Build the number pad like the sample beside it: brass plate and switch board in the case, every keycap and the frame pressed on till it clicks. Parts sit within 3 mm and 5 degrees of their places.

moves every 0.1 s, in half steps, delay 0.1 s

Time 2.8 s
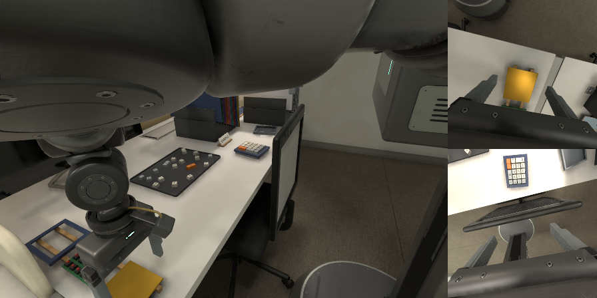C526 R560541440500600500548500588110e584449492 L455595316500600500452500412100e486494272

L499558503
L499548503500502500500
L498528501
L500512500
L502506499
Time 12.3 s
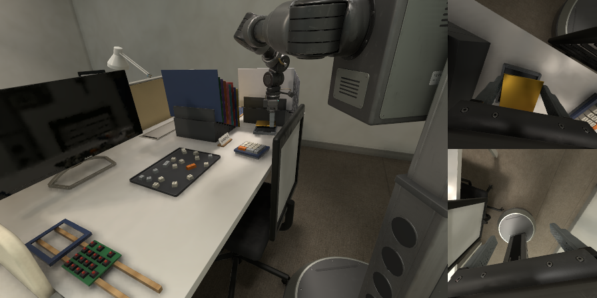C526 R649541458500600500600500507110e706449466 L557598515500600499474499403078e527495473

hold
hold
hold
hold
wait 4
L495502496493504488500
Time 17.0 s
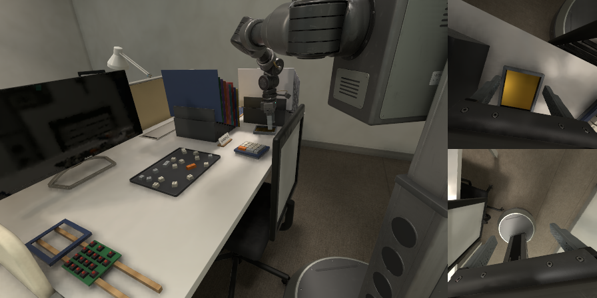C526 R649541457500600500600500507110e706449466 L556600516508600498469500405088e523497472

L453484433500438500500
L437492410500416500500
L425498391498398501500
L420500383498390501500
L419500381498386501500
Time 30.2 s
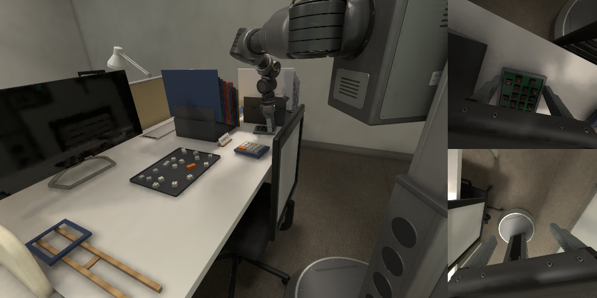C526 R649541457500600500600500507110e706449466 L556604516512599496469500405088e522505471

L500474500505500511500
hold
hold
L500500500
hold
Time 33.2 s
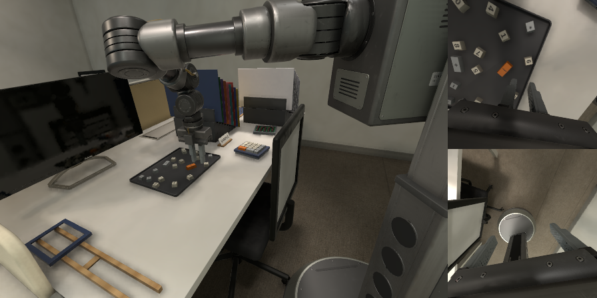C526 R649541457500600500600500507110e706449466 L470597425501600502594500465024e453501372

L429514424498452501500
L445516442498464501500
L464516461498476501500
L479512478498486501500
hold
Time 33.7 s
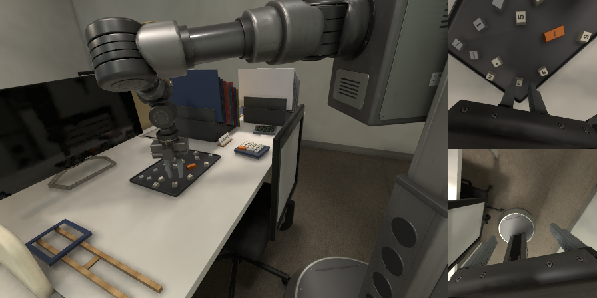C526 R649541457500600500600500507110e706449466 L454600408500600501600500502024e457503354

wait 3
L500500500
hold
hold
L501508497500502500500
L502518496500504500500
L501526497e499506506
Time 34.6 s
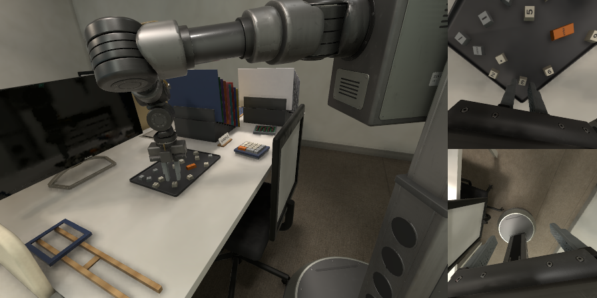C526 R649541457500600500600500507110e706449466 L452602407500600500600500504024e457503354

L500526500e499508506
L500520500
L500512500
L500506500
hold
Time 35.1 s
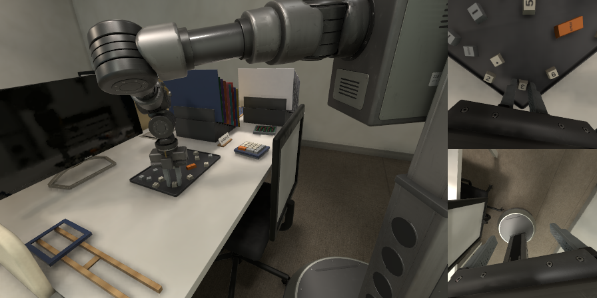C526 R649541457500600500600500507110e706449466 L453607407500600500600500503024e457505355

hold
L500500500500500500491
hold
hold
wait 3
L502482499
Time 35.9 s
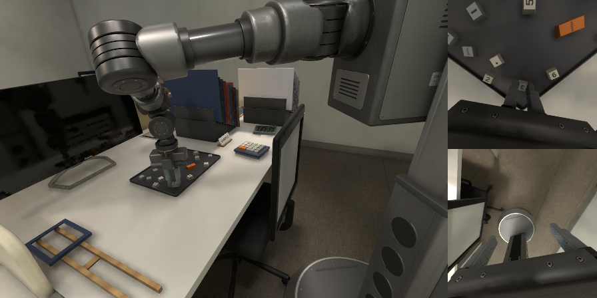C526 R649541457500600500600500507110e706449466 L453607407500600500600500503017e456504356

L503462501
L514452515500508500500
L531454535500518500500
L554468563500530500500
L574482584500538500500
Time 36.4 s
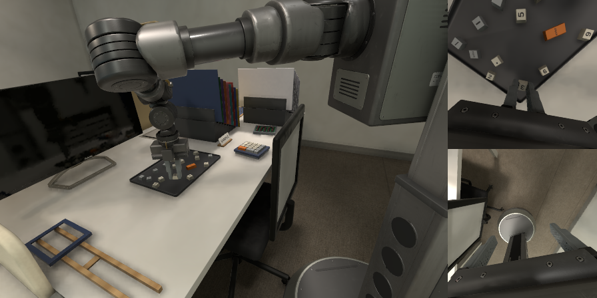C526 R649541457500600500600500507110e706449466 L455599409500600500600500498017e457503355

L588494599500546500500
L594500604500550500500
L596500608500552500500
L597500609500552500500
L597498609500552500500
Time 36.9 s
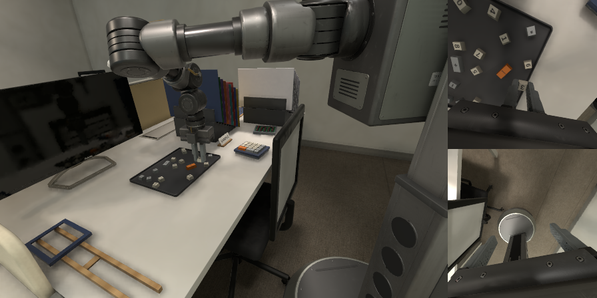C526 R649541457500600500600500507110e706449466 L476597432500600500592501461017e453500383

L596500608500552500500
L597498609499554498500
L597500607499554498500
L596498608502552499500
L596500608502550499500e575496628
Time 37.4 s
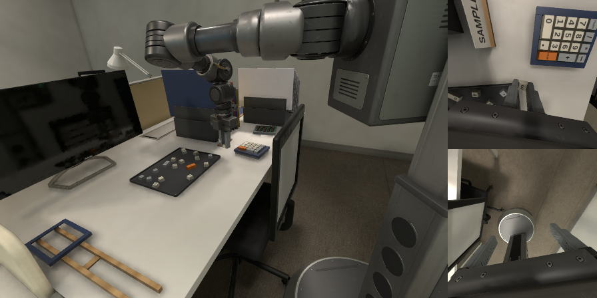C526 R649541457500600500600500507110e706449466 L499597459500600499565500424017e462500421

L597498609500552500500e585492621
L596498608500552500500e593494614
L596498608500552500500
L596498608502552499500
L595500606502552499500
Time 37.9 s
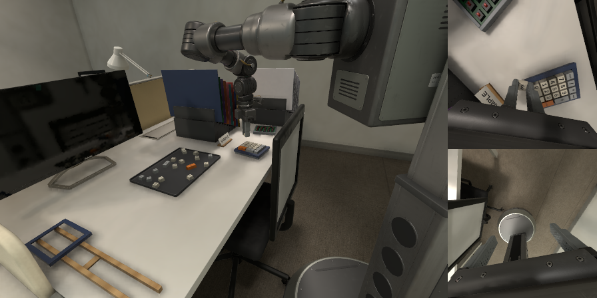C526 R649541458500600500600500507110e706449465 L523597485500600499527499404017e483499450

L595500606502550499500
L590502602501548502500
L582504593501546502500
L567506576503538501500
L554508560502530499500
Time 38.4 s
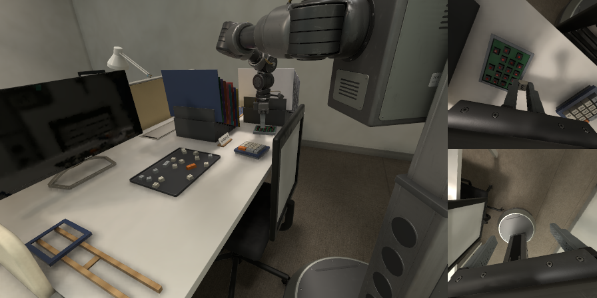C526 R649541458500600500600500507110e706449465 L545598510500600499485499401017e512500468

L533510538502518499500
L519508523500510500500
L506504510
L502500503500502500500
hold
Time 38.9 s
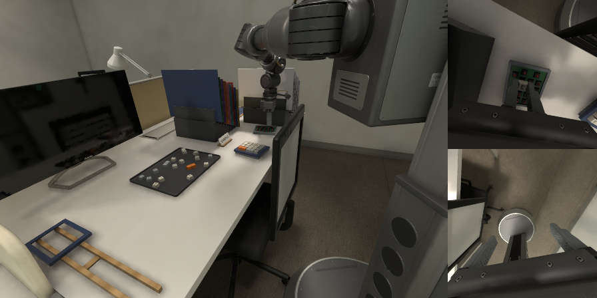C526 R649541457500600500600500507110e706449465 L554599520500600500470500405017e526502473

hold
L500500500
hold
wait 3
L499504498
L500508500
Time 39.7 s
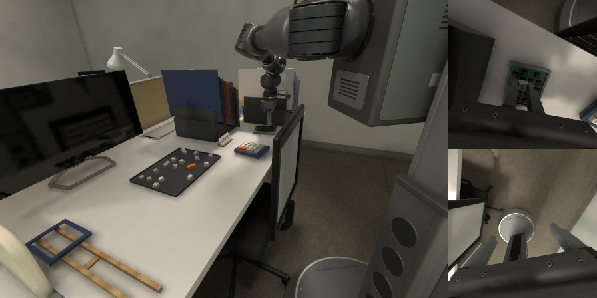C526 R649541457500600500600500507110e706449465 L554599520500600500469500405017e526502473

L500512500
L500514500
L500512500
L500510500
hold
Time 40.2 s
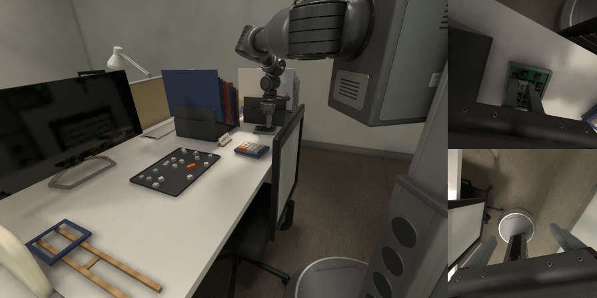C526 R649541457500600500600500507110e706449465 L554602520500600500469500405017e527504473

hold
hold
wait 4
L500500500500500500505
hold
hold
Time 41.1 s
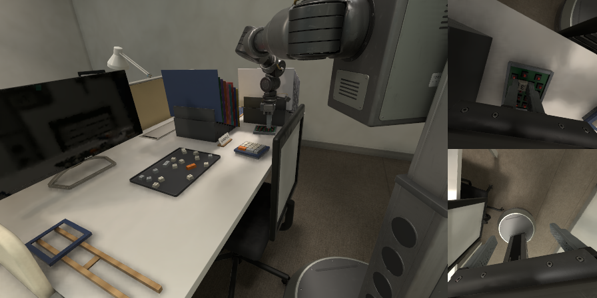C526 R649541457500600500600500507110e706449465 L554603520500600500469500405018e527504473

hold
L502494499
L502482499
L500478500
hold
hold
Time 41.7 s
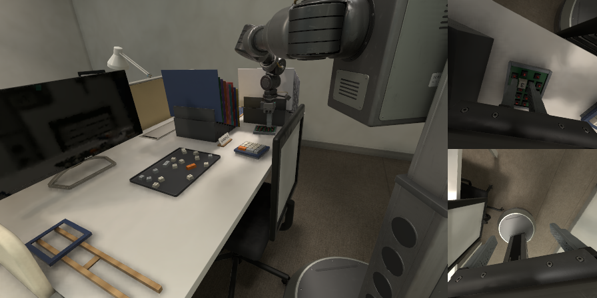C526 R649541457500600500600500507110e706449465 L554600520500600500469500405022e526502473

hold
L500500500500500500485
hold
hold
hold
hold
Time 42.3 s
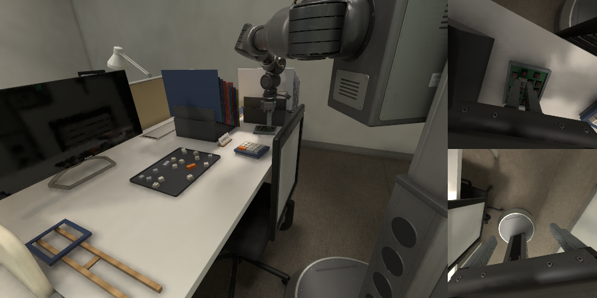C526 R649541457500600500600500507110e706449465 L554600520500600500469500405005e526502473

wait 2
L500508500
L500516500
L499520498
L500522500
L499522498500500500500
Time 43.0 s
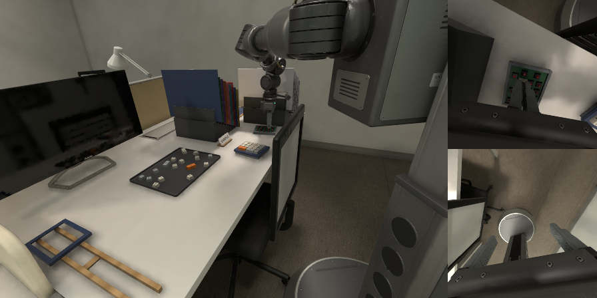C526 R649541457500600500600500507110e706449465 L554601520500600500469500405005e527503473

L499522498
hold
hold
L500502500
L498486497
L488478481500490500500
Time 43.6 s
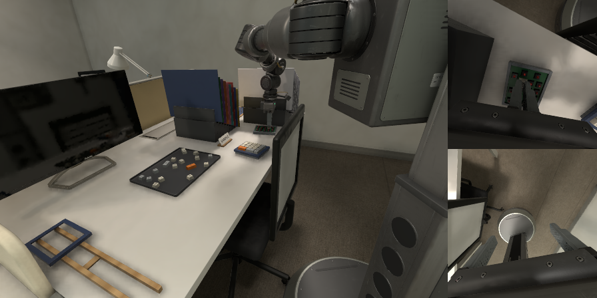C526 R649541457500600500600500507110e706449465 L554601520500600501469500405005e526503472

L477476460500478500519
L459484431500464500500
L446492414500452500500
L432500399500442500500
L424502390499436498500
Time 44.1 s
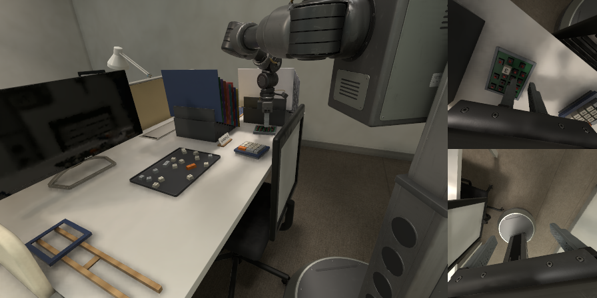C526 R649541457500600500600500507110e706449465 L547597508500600501491501400024e511500468

L420500387499436498500e388500431
L417498387500434500500
L415500390500434500500
L413502394497434499500
L409500399497436499500
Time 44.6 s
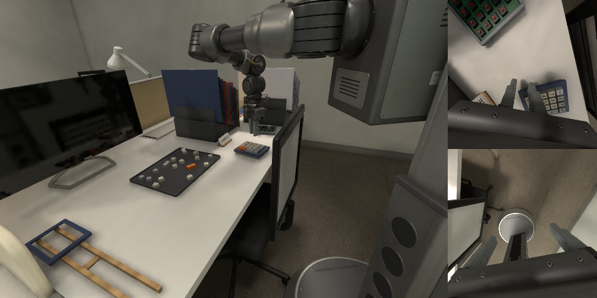C526 R649541457500600500600500507110e706449466 L527597481500600501544501410024e483501450

L407500400498436501500
L402502401500434500500
L402500403500434500500
L397500407500434500500
L394500410500436500500
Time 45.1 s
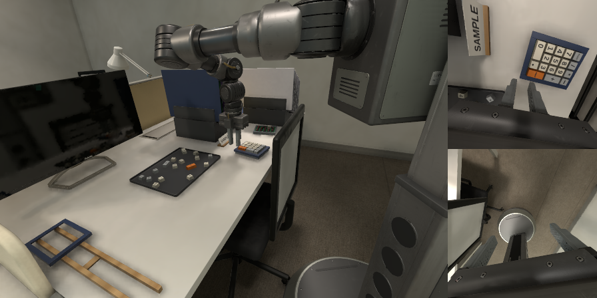C526 R649541457500600500600500507110e706449466 L504597457500600501585500447024e463502422

L392500414500436500500
L392500419500436500500
L389500421498434501500
L386500423498434501500
L383500427500436500500e500496391
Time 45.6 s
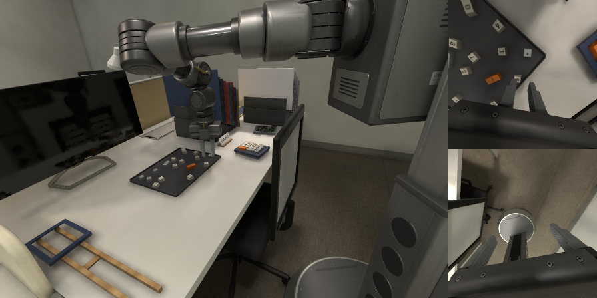C526 R649541457500600500600500507110e706449466 L478597437500600500600500499024e453501388

L383500429500436500500e507502401
L389504435500440500500
L396508443500444500500
L412514454500454500500
L432516467498464501500
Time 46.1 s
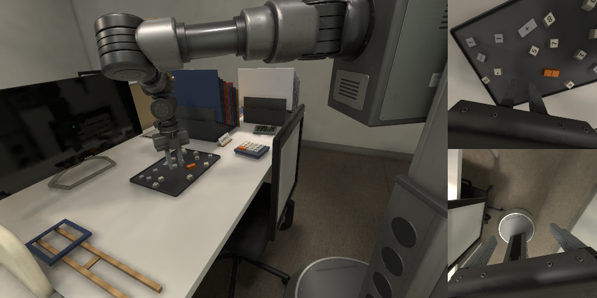C526 R649541457500600500600500507110e706449465 L450598420501600500587499550024e454500366

L457514480499476503500
L474510488499486503500
L490506495
L496502498500498500500
hold
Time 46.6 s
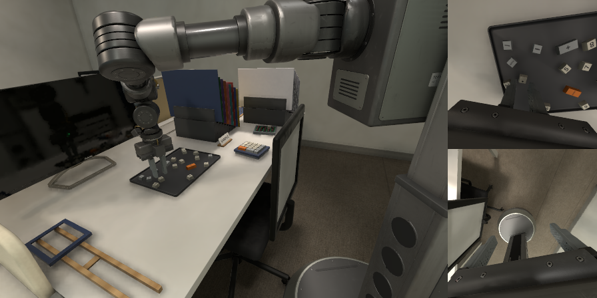C526 R649541457500600500600500507110e706449465 L439601415500600500575500566024e454500365

hold
hold
L501508502
L501518502500498500500
L501526502
L500526500
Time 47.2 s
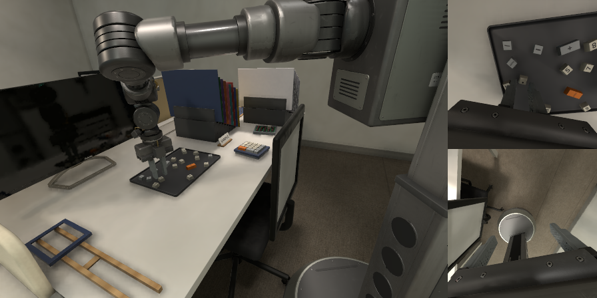C526 R649541457500600500600500507110e706449465 L439603415500600500575500566024e454500366

L500522500
L500514500
hold
hold
hold
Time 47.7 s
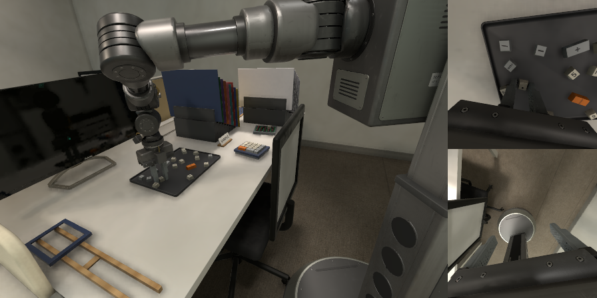C526 R649541457500600500600500507110e706449465 L439607415500600500574500567024e454501368

L500500500500500500491
hold
hold
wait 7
L500480500
L503462501
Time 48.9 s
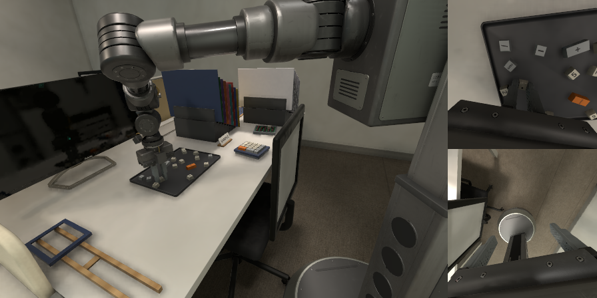C526 R649541457500600500600500507110e706449465 L439607415500600500574500567017e454501368

L520450509500498500500e506502475
L542454518500496500500
L573468534500492500500
L594484545500490500500
L610496556500488500500
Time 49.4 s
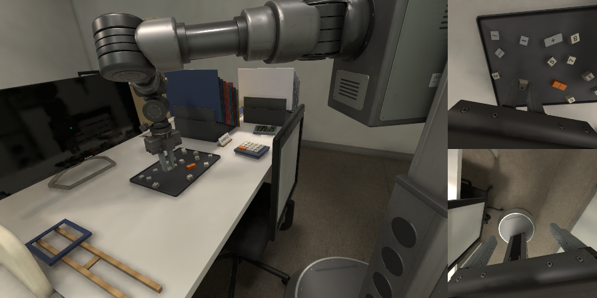C526 R649541457500600500600500507110e706449465 L449598420500600500572500569017e454501365

L620498564500488500500
L622500567499488498500
L623500572499486498500
L618500575499486498500e507500628
L618500579500486500500e517496640
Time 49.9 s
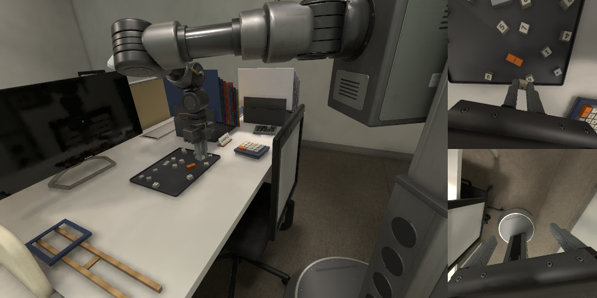C526 R649541457500600500600500507110e706449465 L478597435500600500564500577017e453501384

L613500583502486499500e532496645
L614500584502486499500
L611500586500486500500
L608500590500486500500
L606498594499486498500
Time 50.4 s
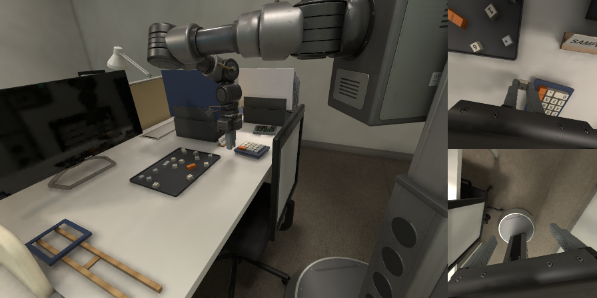C526 R649541457500600500600500507110e706449466 L505597456499600500555500583017e461501419

L602498595499486498500e581502619
L599498598502488499500e589496612
L597500602502488499500e591502601
L594500604502486499500e598508592
L592498605500486500500e601508583
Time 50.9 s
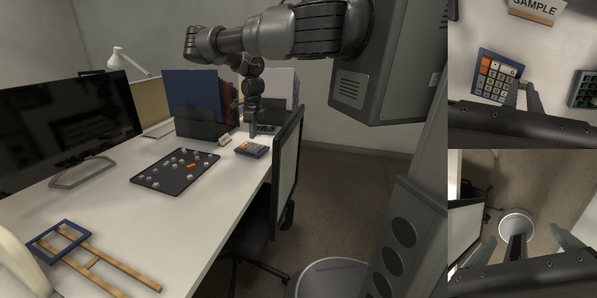C526 R649541457500600500600500507110e706449466 L530598480500600500545500589017e482502448

L589498609500486500500e610502578
L584502608500488500500
L578500607503488501500
L570504598503488501500
L556508583502490499500
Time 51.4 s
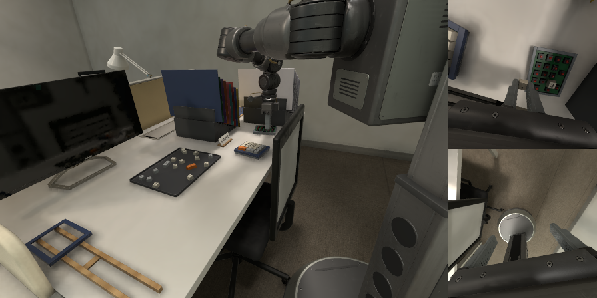C526 R649541458500600500600500507110e706449466 L551598506500600500535501594017e509503466

L541510566502492499500
L525510543
L513506525
L505504511
hold
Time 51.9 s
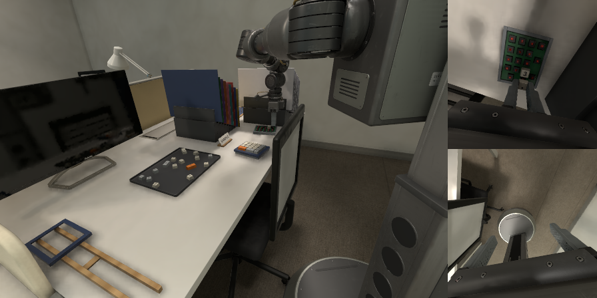C526 R649541457500600500600500507110e706449466 L559599518500600500531500595017e527506472

hold
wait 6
L499502498
L499506498
L499512498
L499514498
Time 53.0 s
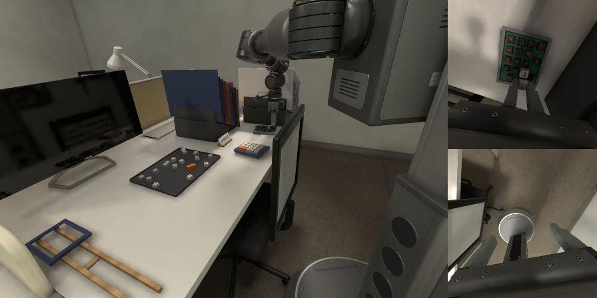C526 R649541457500600500600500507110e706449466 L559600518500600500531500595017e527507472

L500512500
L502508499
L502506499
hold
hold
